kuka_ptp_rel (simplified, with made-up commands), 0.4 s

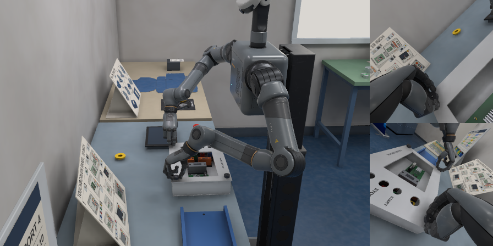R joints 20 75 -55 129 75 -40 -32, 385 -160 92, 0 -1 -100, 17 99 -1, 16, tips 16 30 123, 25 64 125, 6 62 123, -13 41 61. L joints -13 46 -43 133 -5 -64 49, 384 152 92, -1 1 -100, -99 17 1, 16, tips 18 -30 123, 25 -64 124, 6 -62 124, -13 -41 61. Torso joints 762. Base. Camera 451 1496 928, -7 -91 -41, -100 7 1

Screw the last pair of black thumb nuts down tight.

R: PTP_REL {A1 -25.61, A2 -13.57, A3 12.69, A4 4.08, A5 -51.39, A6 -7.53, A7 52.68}
R: GRIP(1.4)
R: SET_ring({ring_x -0.1, ring_y 1.0, ring_z -2.4})
L: PTP_REL {A1 16.81, A2 21.91, A3 -6.64, A4 0.09, A5 39.50, A6 22.13, A7 -36.46}
L: GRIP(0.8)
L: SET_thumb({thumb_x -0.1, thumb_y -1.0, thumb_z -0.4})
L: SET_ring({ring_x -0.1, ring_y -1.0, ring_z -3.4})
